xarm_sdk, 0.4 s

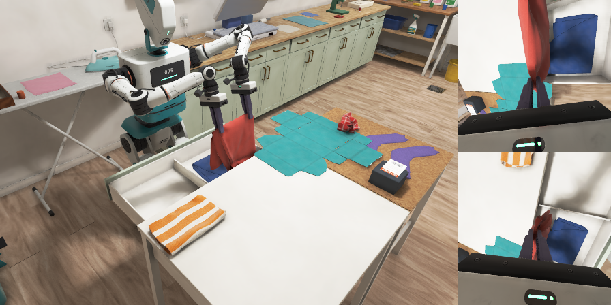R 535 -22 335, 33 -1 -94, -94 -3 -33, 9. L 539 171 335, 33 0 -94, -94 2 -33, 9. Base. Camera 1398 -886 1099, -55 59 -59, 72 70 3
right.set_servo_cartesian([534.7, -22.0, 335.1, -160.6, -1.4, -88.4])
right.set_gripper_position(60)
left.set_servo_cartesian([539.5, 171.3, 335.3, -160.7, 0.2, -91.1])
left.set_gripper_position(61)
base.move(0.0, 0.0, 0.0)

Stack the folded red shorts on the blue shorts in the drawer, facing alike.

right.set_servo_cartesian([542.0, -2.8, 314.5, -160.3, -1.4, -88.3])
right.set_gripper_position(30)
left.set_servo_cartesian([547.3, 191.9, 315.2, -160.5, 0.3, -91.1])
left.set_gripper_position(31)
